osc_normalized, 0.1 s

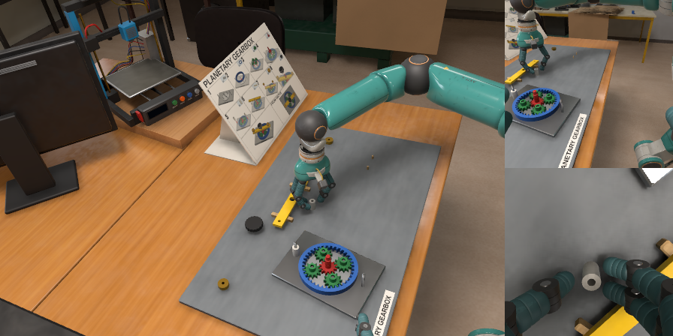R 566 -279 773, 0 1 -100, 88 47 1, 23, tips 0 -21 146, 12 20 147, -12 19 147. L 374 170 958, -4 -96 -26, -100 5 -5, 126, tips 0 75 145, 12 -74 147, -12 -74 147. Base. Camera 474 504 1575, 22 -73 -65, -97 -20 -12

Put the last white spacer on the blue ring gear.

[0.000, 0.000, 0.000, 0.000, 0.000, 0.000, 0.78, 0.000, 0.000, 0.000, 0.000, 0.000, 0.000, 0.000, 0.000, 0.000, 0.000, 0.000, 0.000, 0.000, 0.000, 0.000, -1.00, 0.000, 0.000, 0.000, 0.000, 0.000, 0.000, 0.000, 0.000, 0.000, 0.000, 0.000, 0.000]
